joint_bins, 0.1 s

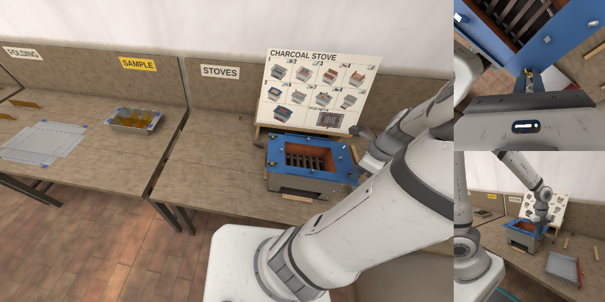R joints 42 4 128 1 48 90, 332 -239 173, 0 1 -100, 74 -67 -1, 13. Torso joints 469. Base. Camera -1 158 674, 62 6 -78, 10 -100 0

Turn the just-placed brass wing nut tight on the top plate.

128 128 128 128 128 127 60 128 128 128 128
